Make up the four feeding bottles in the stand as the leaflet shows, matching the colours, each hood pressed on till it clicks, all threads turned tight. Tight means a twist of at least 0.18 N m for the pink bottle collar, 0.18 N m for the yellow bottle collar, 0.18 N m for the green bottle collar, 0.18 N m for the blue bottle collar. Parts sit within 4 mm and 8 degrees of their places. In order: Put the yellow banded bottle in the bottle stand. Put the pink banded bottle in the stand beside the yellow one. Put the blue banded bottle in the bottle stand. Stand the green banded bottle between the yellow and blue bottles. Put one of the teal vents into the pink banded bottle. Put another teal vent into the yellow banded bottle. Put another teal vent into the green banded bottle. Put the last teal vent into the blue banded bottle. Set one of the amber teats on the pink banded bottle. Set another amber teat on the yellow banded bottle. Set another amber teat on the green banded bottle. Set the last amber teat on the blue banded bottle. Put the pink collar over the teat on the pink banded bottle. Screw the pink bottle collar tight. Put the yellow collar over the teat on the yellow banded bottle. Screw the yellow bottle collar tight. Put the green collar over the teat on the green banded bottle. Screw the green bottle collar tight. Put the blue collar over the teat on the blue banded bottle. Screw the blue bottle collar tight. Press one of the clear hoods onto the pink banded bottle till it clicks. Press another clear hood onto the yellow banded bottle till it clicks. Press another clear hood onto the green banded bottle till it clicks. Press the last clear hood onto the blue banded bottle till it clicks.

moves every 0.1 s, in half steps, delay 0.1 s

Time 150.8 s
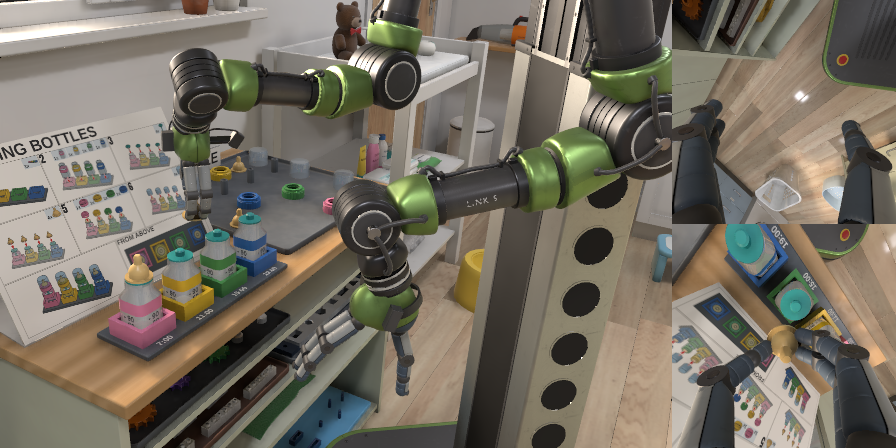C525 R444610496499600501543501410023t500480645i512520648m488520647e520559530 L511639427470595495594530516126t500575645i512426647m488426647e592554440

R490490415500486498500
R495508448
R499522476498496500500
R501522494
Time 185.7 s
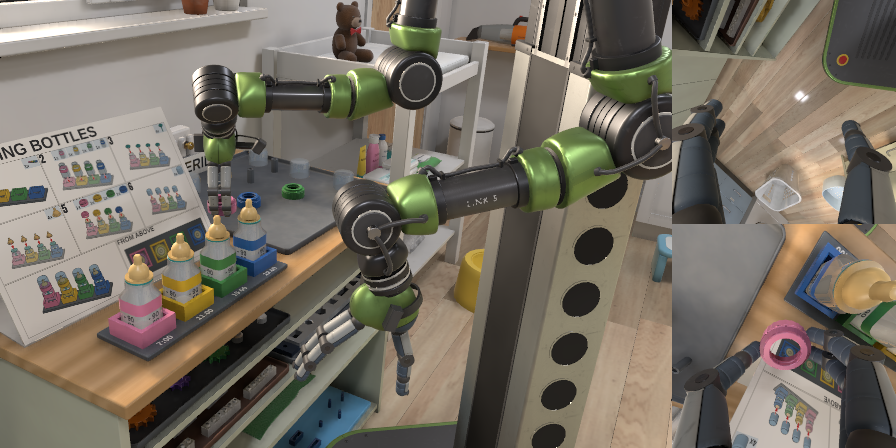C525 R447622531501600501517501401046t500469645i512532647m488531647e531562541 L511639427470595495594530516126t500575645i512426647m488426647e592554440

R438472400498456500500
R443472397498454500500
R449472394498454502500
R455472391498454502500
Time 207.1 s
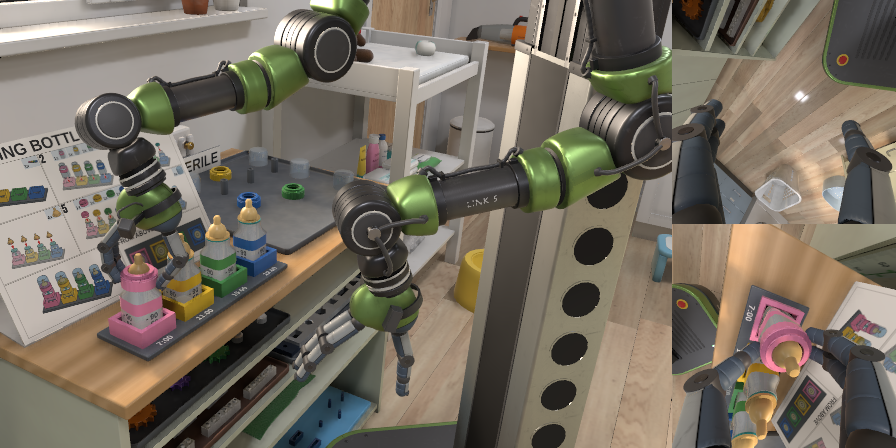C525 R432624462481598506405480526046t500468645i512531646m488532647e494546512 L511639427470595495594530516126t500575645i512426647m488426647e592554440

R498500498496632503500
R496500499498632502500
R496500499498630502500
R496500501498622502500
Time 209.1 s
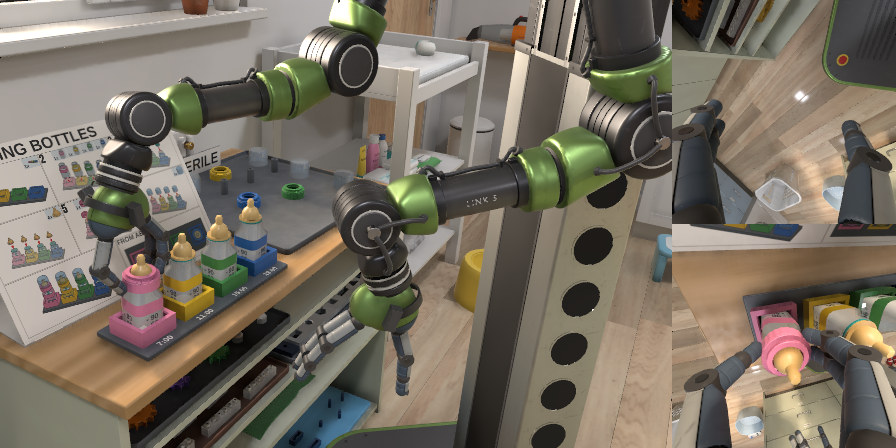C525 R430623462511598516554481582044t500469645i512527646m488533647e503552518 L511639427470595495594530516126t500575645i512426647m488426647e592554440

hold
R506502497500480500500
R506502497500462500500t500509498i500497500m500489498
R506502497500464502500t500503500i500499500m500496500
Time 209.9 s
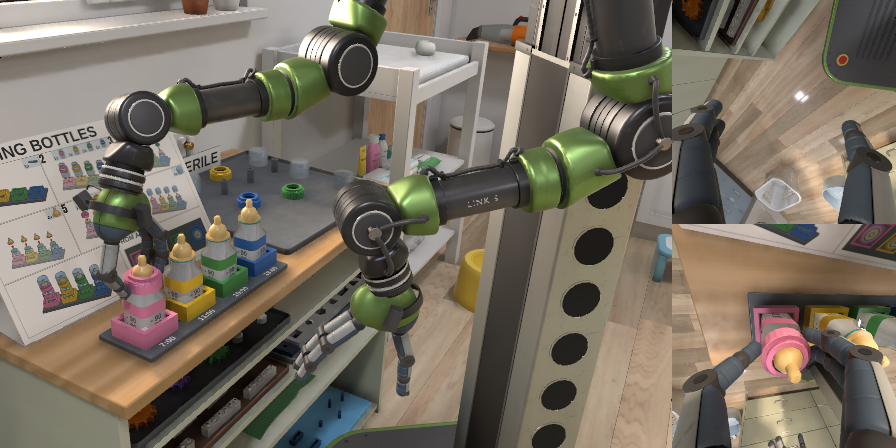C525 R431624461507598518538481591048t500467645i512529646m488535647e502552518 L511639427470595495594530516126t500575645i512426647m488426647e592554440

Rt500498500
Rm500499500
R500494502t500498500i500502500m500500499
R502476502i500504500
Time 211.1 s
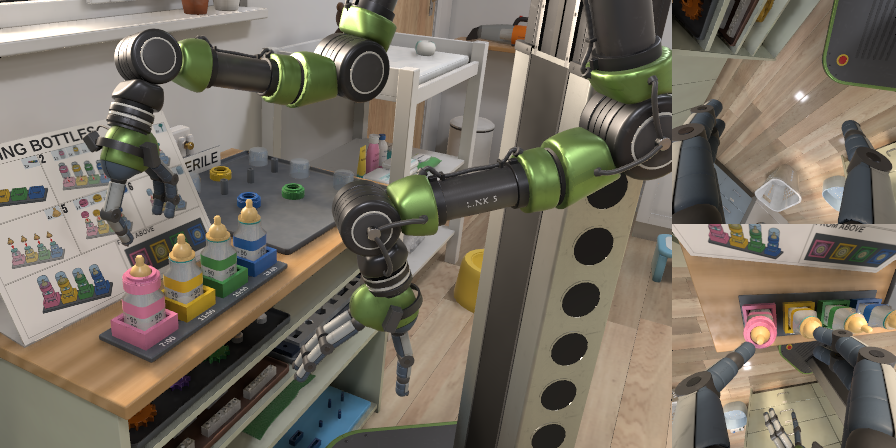C525 R435603473508599515546483587065t500459645i512540646m488540646e511557526 L511639427470595495594530516126t500575645i512426647m488426647e592554440

R546504629498522502500
R544510629498522502500i500500501
R542510629498522502500
R538512630498522502500
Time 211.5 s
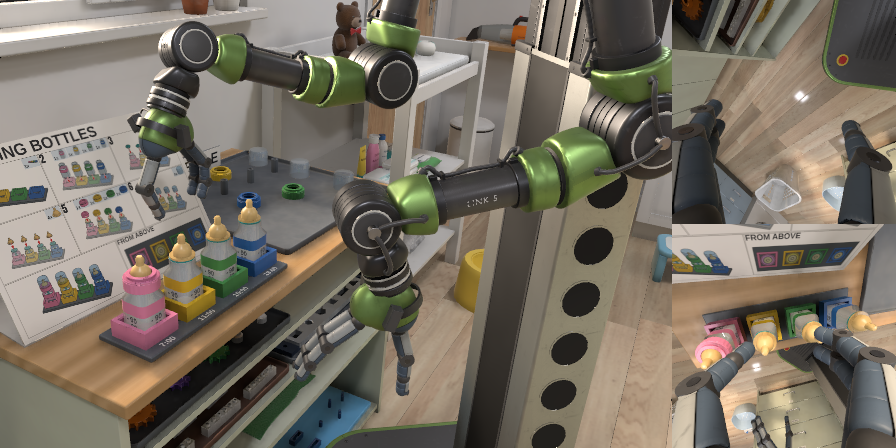C525 R442605495508599512558485580065t500459645i512541647m488540646e525561538 L511639427470595495594530516126t500575645i512426647m488426647e592554440

R534512631498522502500
R528512631498522502500
R524510632498522502500
R518510633498522502500
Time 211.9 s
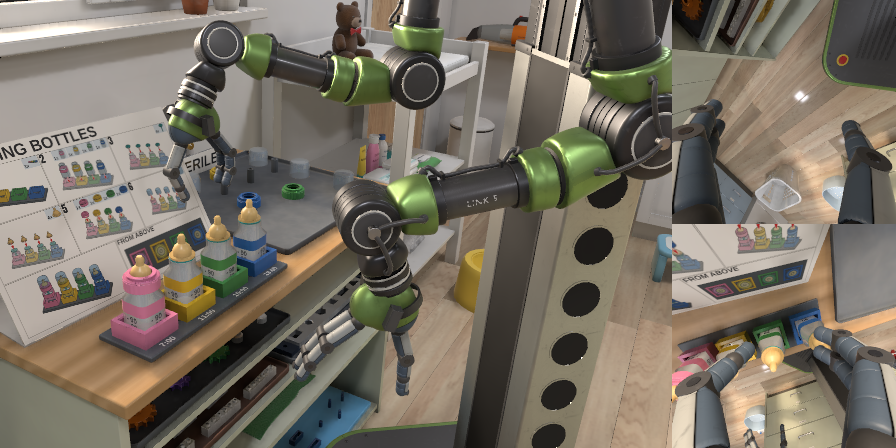C525 R447607518508599509568488572065t500459645i512540647m488540646e538562543 L511639427470595495594530516126t500575645i512426647m488426647e592554440

R514512633498522502500
R510512634498522502500
R506512634500522502500
R502510635501522504500
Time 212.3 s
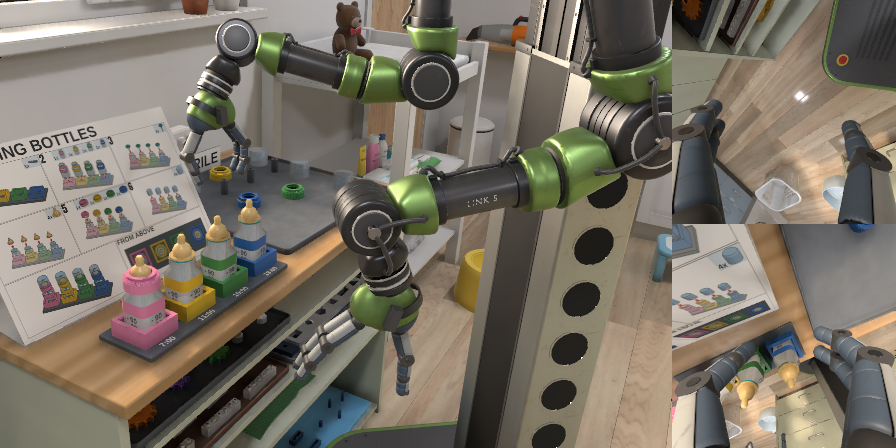C525 R449609541508600506577490563065t500459645i512540647m488540646e544561542 L511639427470595495594530516126t500575645i512426647m488426647e592554440

R496512636501522504500
R493512636501522504500
R488512635500522502500
R486510633500522502500
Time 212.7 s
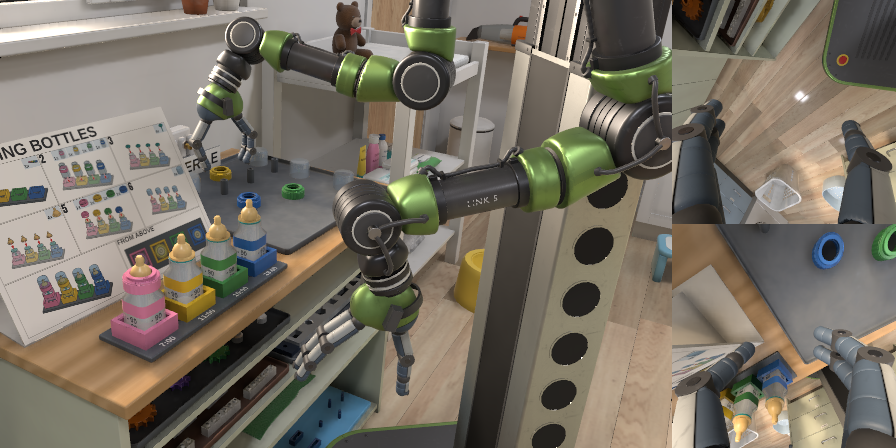C525 R448611562506600504584493553065t500459645i512540647m488540646e542562541 L511639427470595495594530516126t500575645i512426647m488426647e592554440

R482510634500522502500
R478510634501522504500
R476510633501522504500
R474510633501522504500
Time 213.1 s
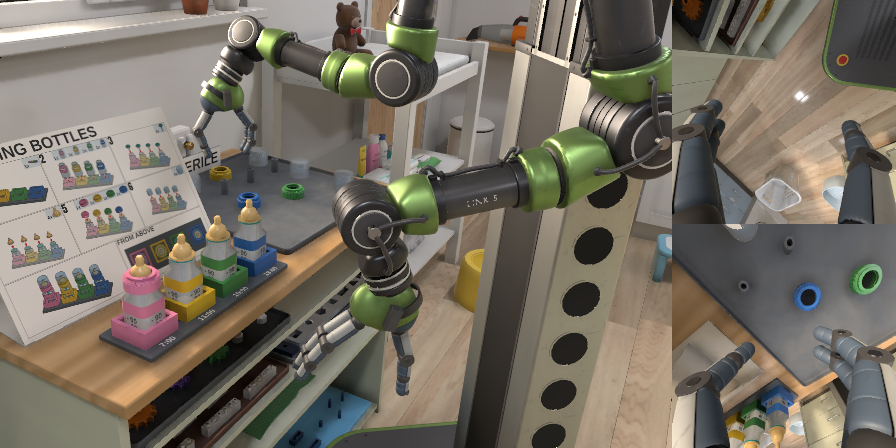C525 R445613588505600502592495540065t500459645i512540647m488540646e530561547 L511639427470595495594530516126t500575645i512426647m488426647e592554440

R474510631501522504500
R472508631501522504500
R469508629501524504500
R469510629501522504500
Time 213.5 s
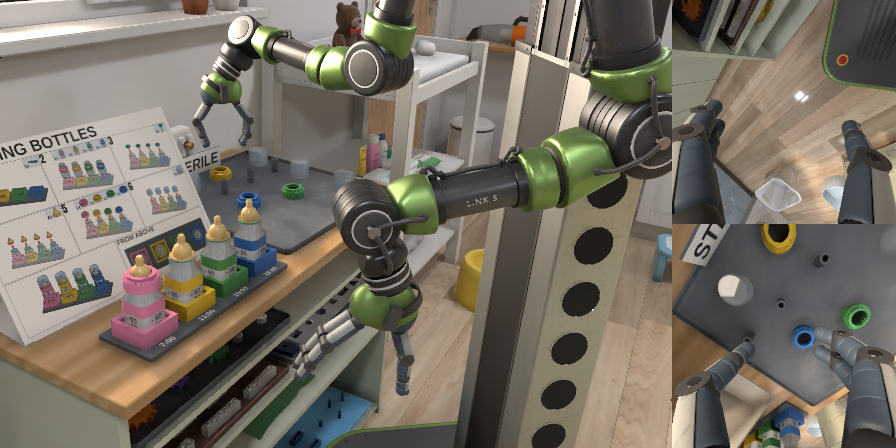C525 R440615611503600500596497527065t500459645i512540647m488540646e519559558 L511639427470595495594530516126t500575645i512426647m488426647e592554440

R469516627501522504500
R472532621501522504500
R475550608501522504500
R482566577503520504500
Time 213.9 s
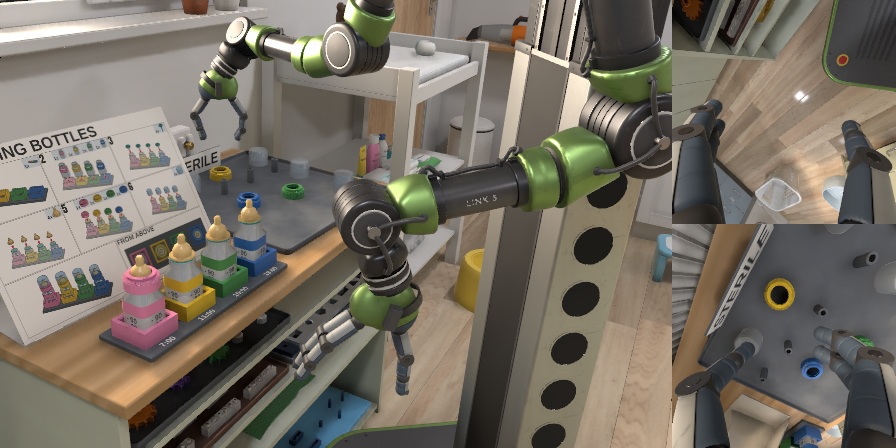C525 R434620632501600499599499514065t500459645i512540647m488540646e509553573 L511639427470595495594530516126t500575645i512426647m488426647e592554440

R490570546503516504500
R497562519
R501546504
R502528498
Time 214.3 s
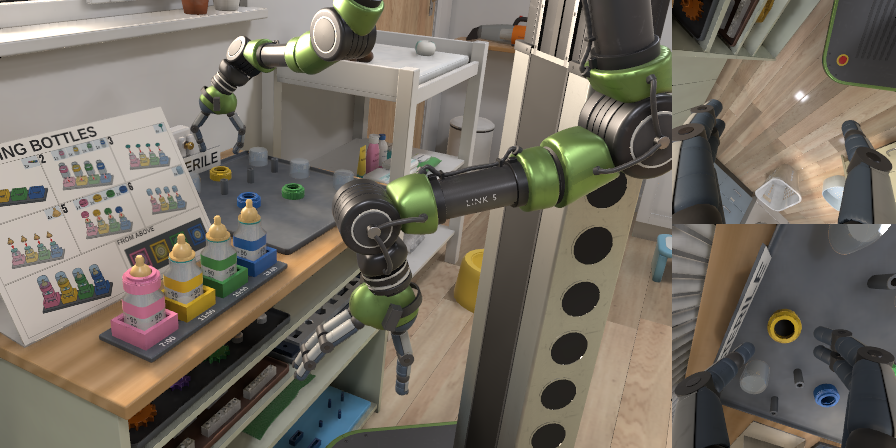C525 R433632639500600500600500507065t500459645i512540647m488540646e505549579 L511639427470595495594530516126t500575645i512426647m488426647e592554440

R502514498
hold
hold
hold
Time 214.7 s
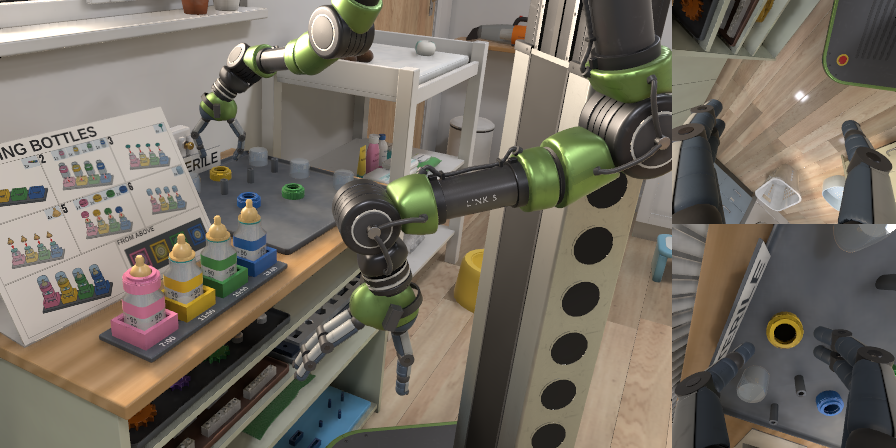C525 R432634639500600500600500507065t500459645i512540647m488540646e504548579 L511639427470595495594530516126t500575645i512426647m488426647e592554440

R502498498
hold
R502510498
R501530496
R501548496
R502556498
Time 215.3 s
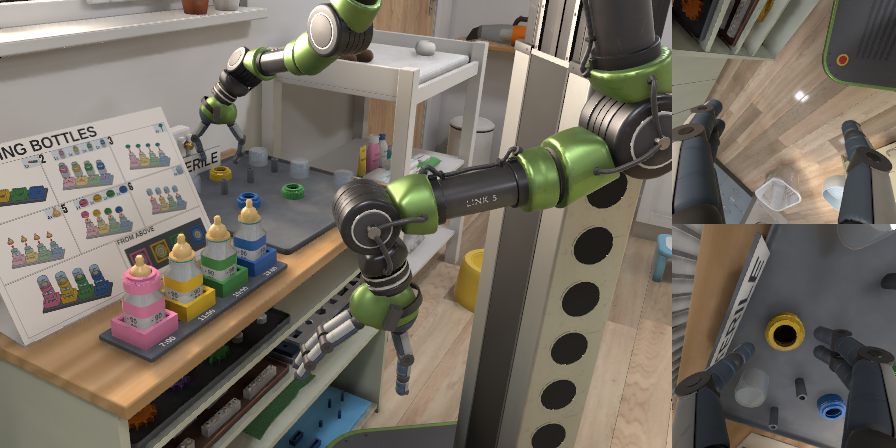C525 R433638638500600500600500507065t500459645i512540647m488540646e503547581 L511639427470595495594530516126t500575645i512426647m488426647e592554440

R502548500t500505501i500495500m500495501
R502534500
R502518498500502500500t500505500m500495500
Rt500505500i500495500m500495500
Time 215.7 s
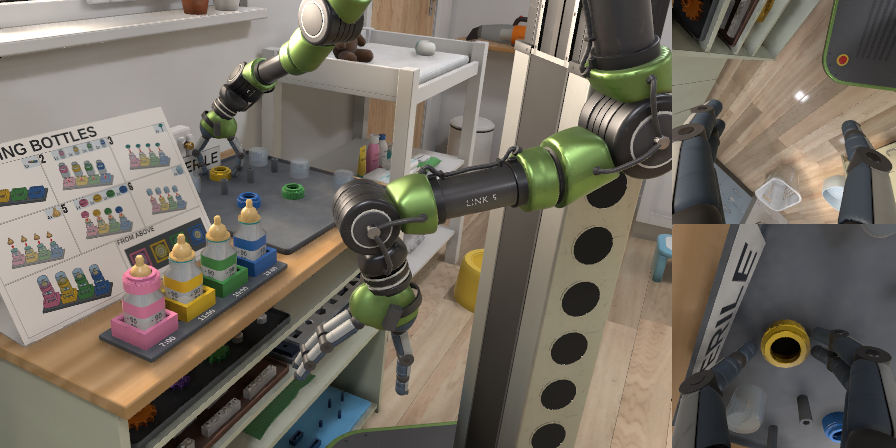C525 R432646638500600500600500507056t500463646i512536647m488536647e498542586 L511639427470595495594530516126t500575645i512426647m488426647e592554440

R502500498t500505500i500495500m500495500
Rt500505500i500495500m500495500
Rt500505500i500494500m500495500
Rt500501500i500499500m500499500
Rt500506499i500496499m500496499
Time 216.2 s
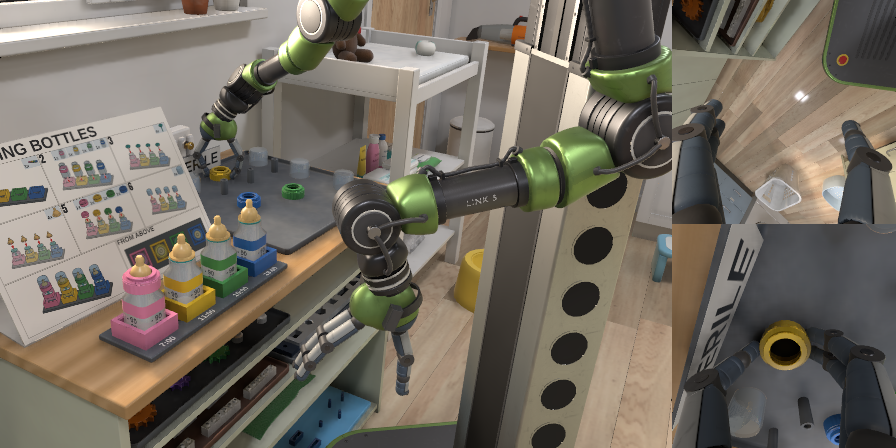C525 R432646638500600500600500506049t500467646i512532647m488532647e498542586 L511639427470595495594530516126t500575645i512426647m488426647e592554440

Rt500511497i500492498m500492498
Rt500515496i500489497m500489497
hold
R501498496i500489498m500489498
hold
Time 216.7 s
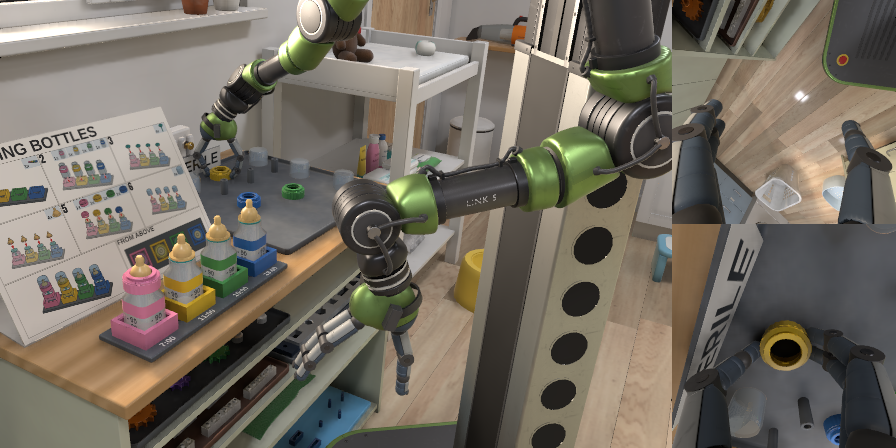C525 R432646638500600500600500506046t500469645i512531646m488532646e498542586 L511639427470595495594530516126t500575645i512426647m488426647e592554440

hold
R502496498
hold
hold
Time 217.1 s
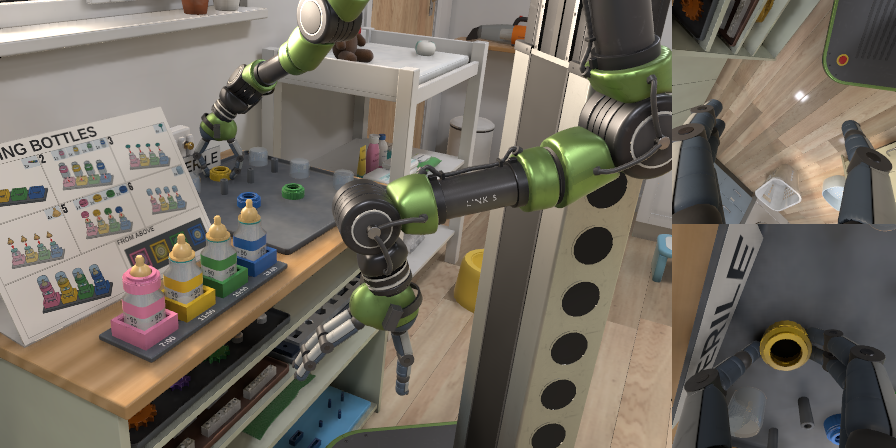C525 R432646638500600500600500506046t500469645i512531647m488532646e498542585 L511639427470595495594530516126t500575645i512426647m488426647e592554440

hold
R502488498e500490502 L502490498e500490500
R502472498e500474502 L502474498e500474500
R502452500e502460498 L502454500e500458500
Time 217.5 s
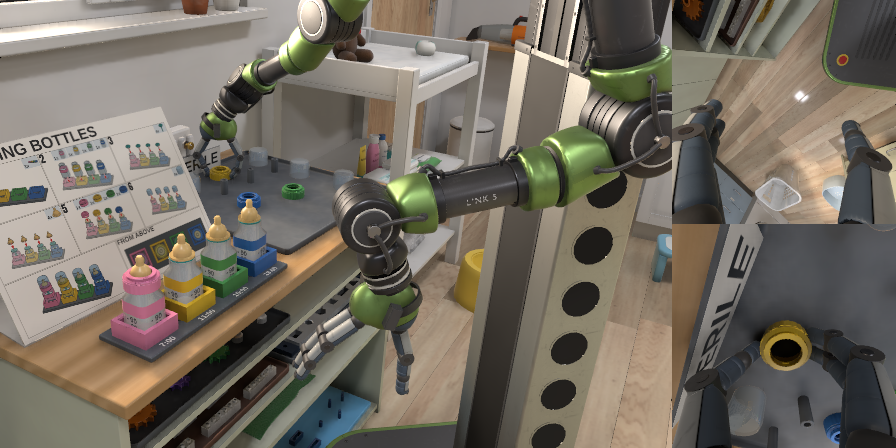C525 R432644638500600500600500506046t500469645i512531647m488532646e498541585 L511638427470595495594530516126t500575645i512426647m488426647e592552440

R502438498e507458493 L502440500e502448500
R502436498e507456493 L502438500e502446500
R502440498e505454495 L502442498e500448500
R504446497e502450500 L502448498e500450500
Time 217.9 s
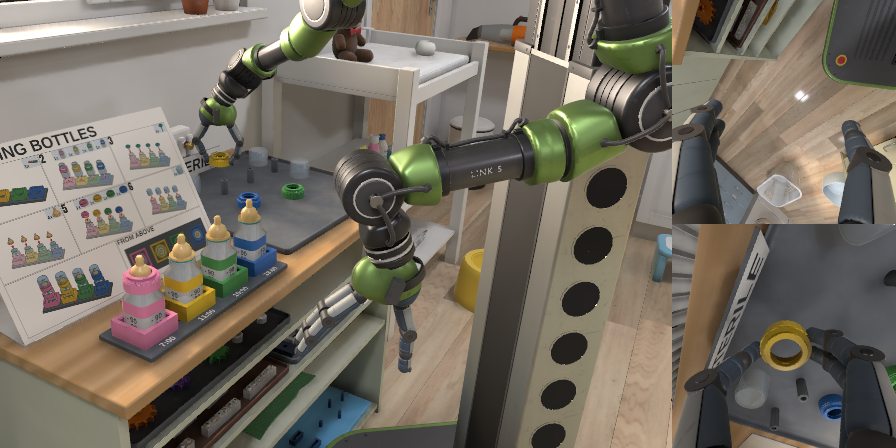C525 R432634638500600500600500506046t500469645i512531647m488532646e500534584 L511627427470595495594530516126t500575645i512426647m488426647e593543440

R502454500e495442507 L502456498e498450500
R502468500e489446512 L502472500e496458499
hold
hold
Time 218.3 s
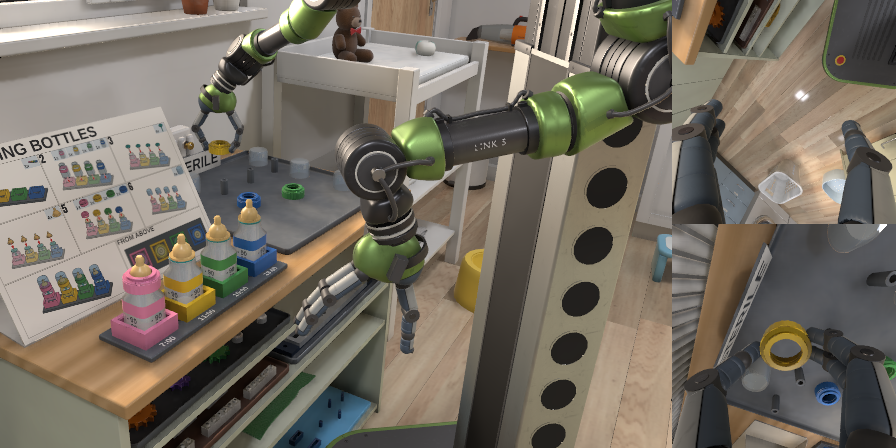C525 R432628638500600500600500506046t500469645i512531647m488532646e498525585 L511622427470595495594530516126t500575645i512426647m488426647e592536440

L502498498
hold
hold
R502494498500498500500
R503480494500492500500
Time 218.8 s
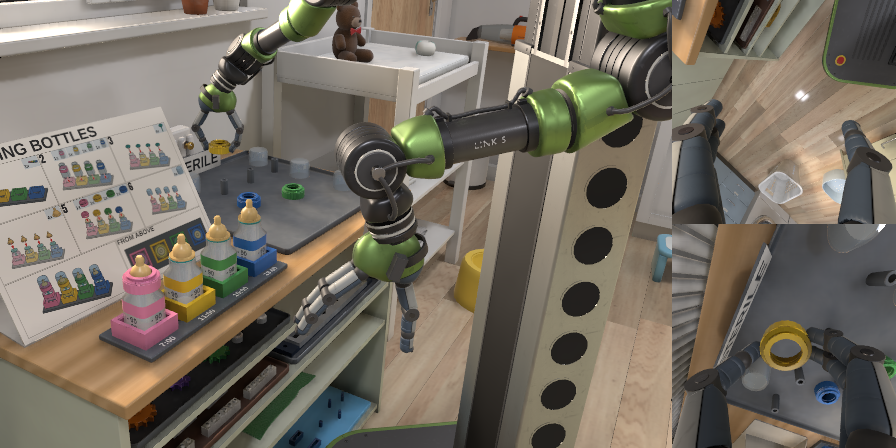C525 R432628638500600500600500506046t500469645i512531647m488532646e498525585 L511622427470595495594530516126t500575645i512426647m488426647e592536440

R504464483500482500500
R510452458500470502500
R517448431500462500500
R524458410500456500500
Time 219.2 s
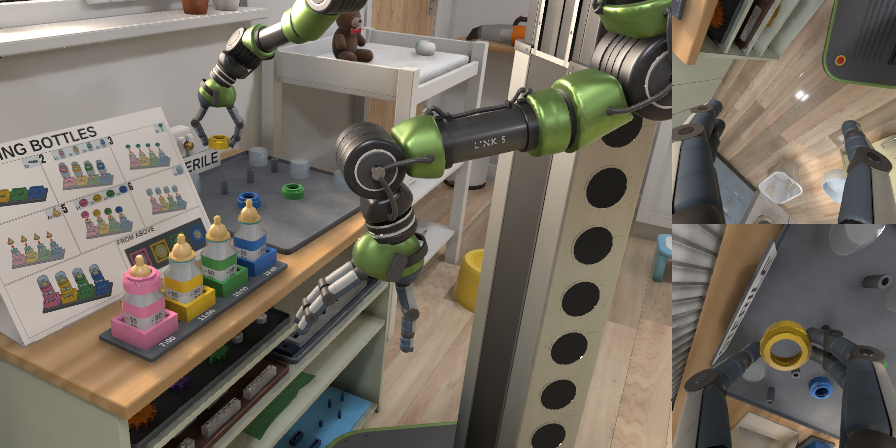C525 R433624635500600500599500515046t500469645i512531647m488532646e502529581 L511622427470595495594530516126t500575645i512426647m488426647e592536440

R525468400500454500500
R524482396500454500500
R524488396500454500500
R524490394498454500500
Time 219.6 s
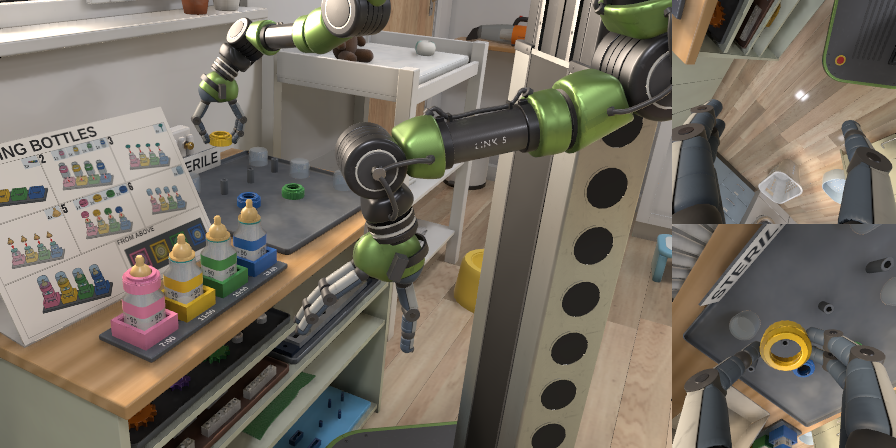C525 R437617617500600501590500544046t500469645i512531647m488532646e513538565 L511622427470595495594530516126t500575645i512426647m488426647e592536440

R524490394498452500500
R522488394498452498500
R522490396500454498500
R522490396500454500500
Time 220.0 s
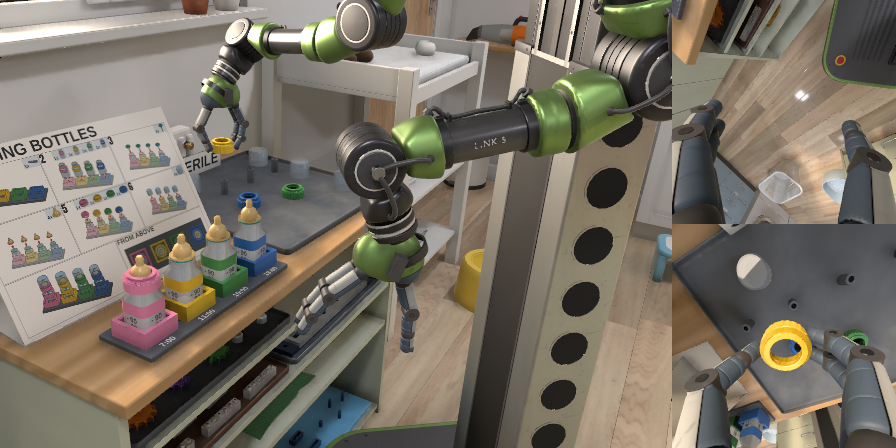C525 R440616599500600501574500567046t500469645i512531647m488532646e520541556 L511622427470595495594530516126t500575645i512426647m488426647e592536440

R520490394498454500500
R520490394498454500500
R518490395498454500500
R518490393498454500500
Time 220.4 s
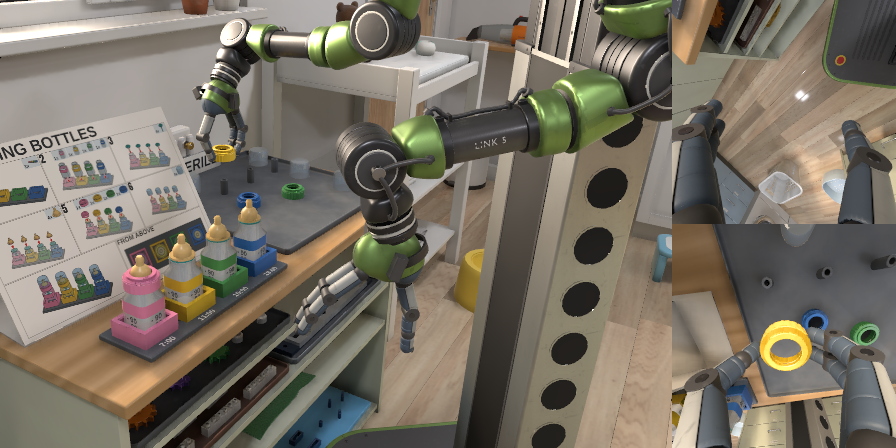C525 R444614581500600501552500585046t500469645i512531647m488532646e526543549 L511622427470595495594530516126t500575645i512426647m488426647e592536440

R516488393498454500500
R514490393500454498500
R512490395500454498500
R510490396498452500500
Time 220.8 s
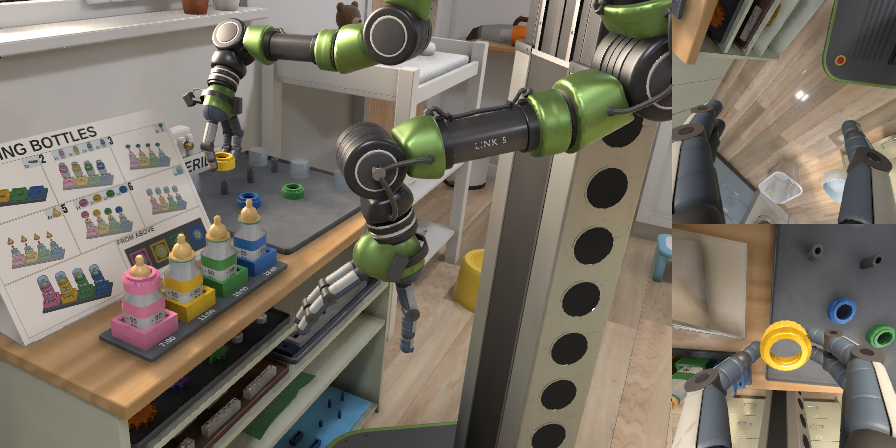C525 R446613562500600501527499596046t500469645i512531647m488532646e530544546 L511622427470595495594530516126t500575645i512426647m488426647e592536440

R510490396498454500500
R510490394498454500500
R508490394498454500500
R504490395498454500500
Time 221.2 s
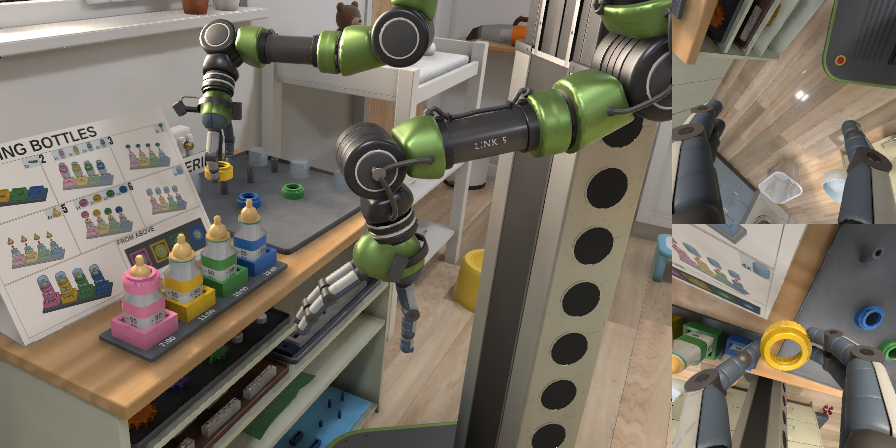C525 R447611544500600501499499600046t500469645i512531647m488532646e531544544 L511622427470595495594530516126t500575645i512426647m488426647e592536440

R502490395498454500500
R499490393500454500500
R499490393500454498500
R497488393498454500500
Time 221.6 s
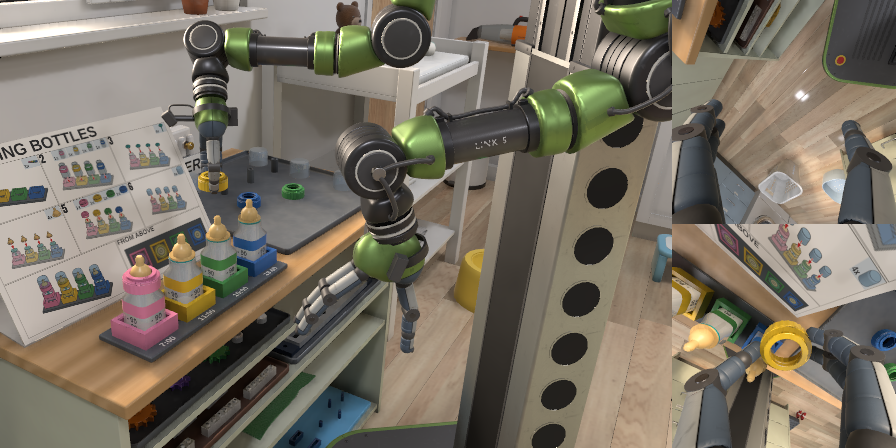C525 R447610525499600501471499596046t500469645i512531647m488532646e528544543 L511622427470595495594530516126t500575645i512426647m488426647e592536440

R495488394498454500500
R493490394498454500500
R490490394498454498500
R490490396498454498500
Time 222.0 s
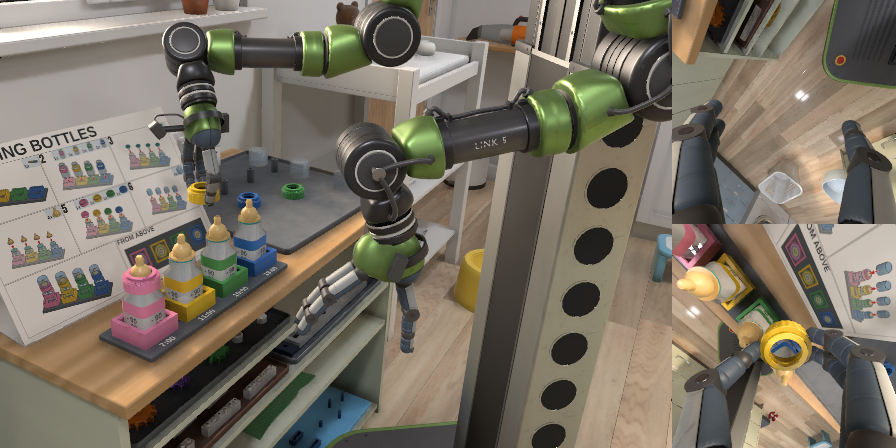C525 R446608507499600501446499584046t500469645i512531647m488532646e520542539 L511622427470595495594530516126t500575645i512426647m488426647e592536440

R490490396498454500500
R492494396500452500500
R490504400500456500500
R494526426500466500500
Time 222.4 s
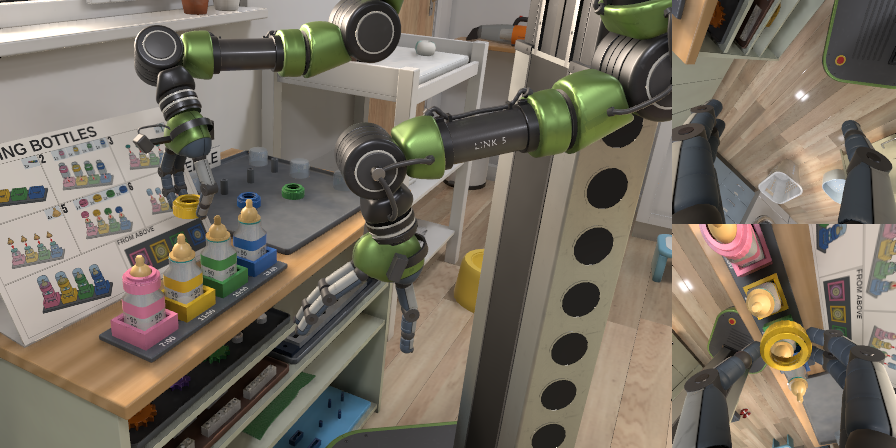C525 R444607488500600501424499565046t500469645i512531647m488532646e509539531 L511622427470595495594530516126t500575645i512426647m488426647e592536440

R499548460498480500500
R500554488
R502544498
R502528502
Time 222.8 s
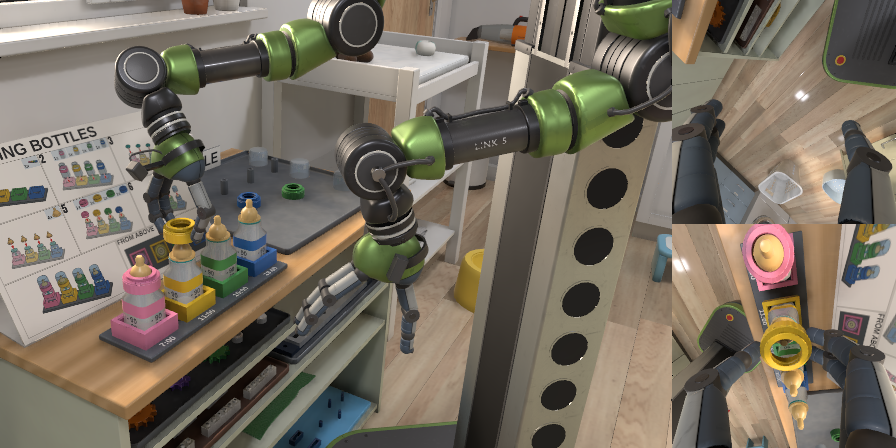C525 R443615481500600501417500556046t500469645i512531647m488532646e504537527 L511622427470595495594530516126t500575645i512426647m488426647e592536440

R502514502
R500506500
hold
hold
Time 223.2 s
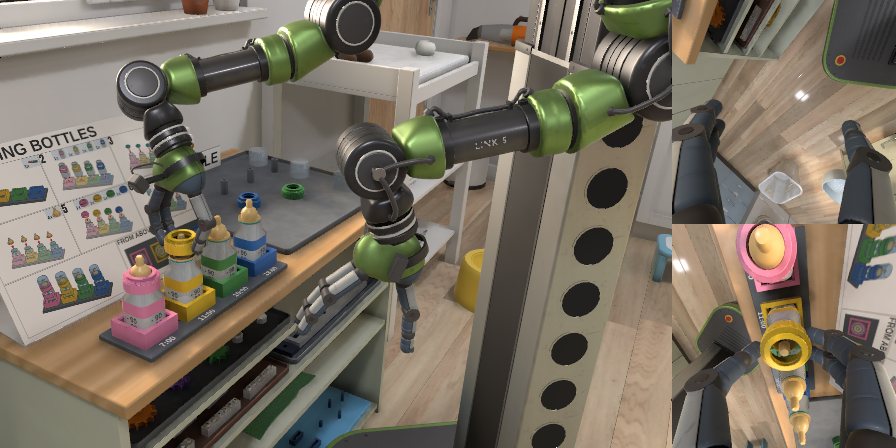C525 R443618481500600500417500556046t500469645i512531647m488532646e503536527 L511622427470595495594530516126t500575645i512426647m488426647e592536440

hold
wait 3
R503500504
hold
hold
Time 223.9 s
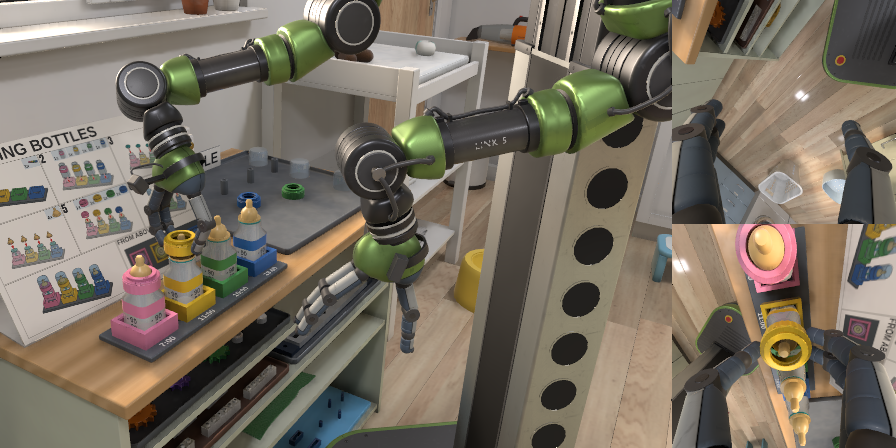C525 R443618481500600500417500556046t500469645i512531647m488532646e503536527 L511622427470595495594530516126t500575645i512426647m488426647e592536440

R502498502
hold
hold
R502504498
R501508496500502498500
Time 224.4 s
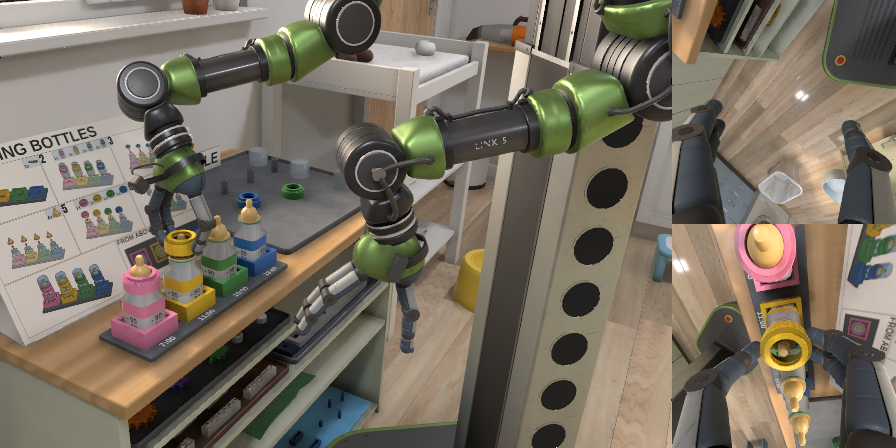C525 R444618481500600500417500556046t500469645i512531647m488532646e503536527 L511622427470595495594530516126t500575645i512426647m488426647e592536440

R501512496500510498500
R502512498500520500500
R502512500500530500500
R500512502500536502500
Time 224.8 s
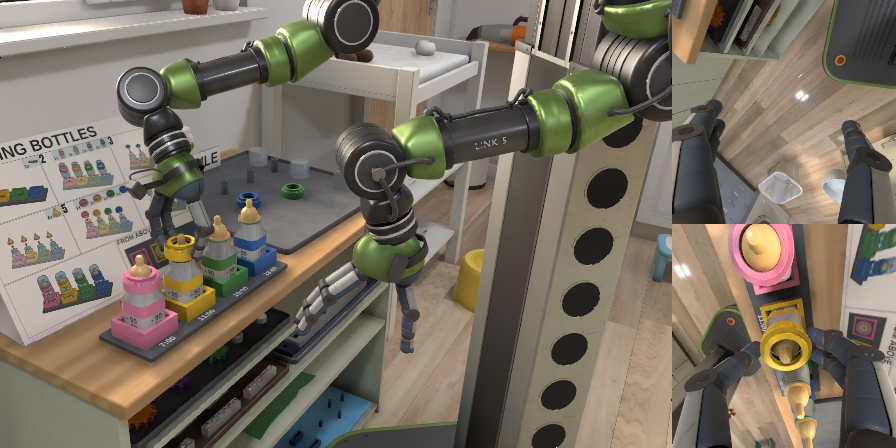C525 R444620480500600500423500564046t500469645i512531647m488532646e503537527 L511622427470595495594530516126t500575645i512426647m488426647e592536440

R500510500500542500500
R500508502500546500500
R500506500498558500500
R500502500498572502500
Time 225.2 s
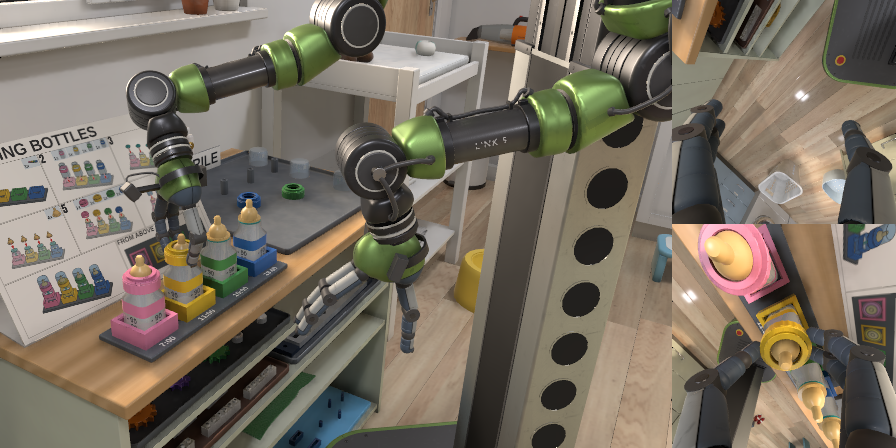C525 R443622480501600500443500582046t500469645i512531647m488532646e507538529 L511622427470595495594530516126t500575645i512426647m488426647e592536440

R500500500500588502500
R500500502500598502500
R500500502500604500500
R500500502498606502500
